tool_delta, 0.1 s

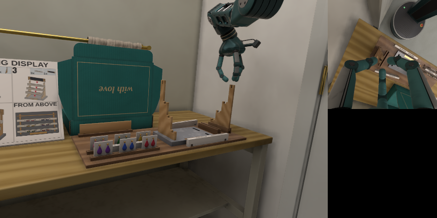R 272 18 847, 9 98 -15, -85 0 -52, 28, tips 0 -22 152, 19 11 152, -19 11 153. Base. Camera 254, 1 19 98, 100 -6 0

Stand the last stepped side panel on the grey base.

R499501507500500500499t500501500i500500500m500500500 B500500500
